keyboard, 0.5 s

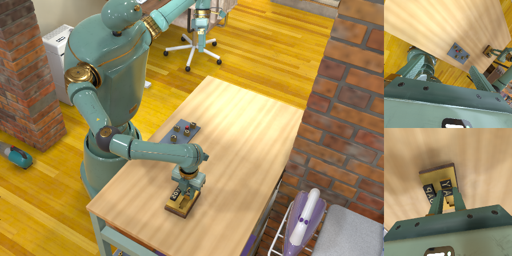R 33 1132 819, 1 100 -1, 89 -1 -45, 23. L 80 875 1397, 4 92 -38, -12 -37 -92, 110. Base. Camera 1185, 3 70 72, 100 -4 0

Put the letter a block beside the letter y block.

R> d1 f8 w1 x23
